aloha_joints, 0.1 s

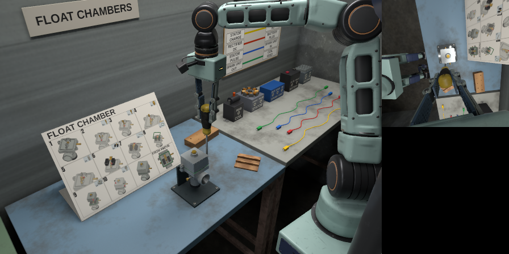R joints 44 24 86 92 -24 87 -62, 421 154 298, 0 -1 -100, 96 28 0, 31. Torso joints 284. Base. Camera -198 622 719, 71 -47 -52, -56 -82 -3
[0.765, 0.412, 1.507, 1.610, -0.418, 1.514, -1.087, 0.22, 0.284, 0.000, 0.000, 0.000]

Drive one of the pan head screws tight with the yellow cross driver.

[0.728, 0.323, 1.374, 1.615, -0.323, 1.473, -0.674, 0.16, 0.282, 0.000, 0.000, 0.000]
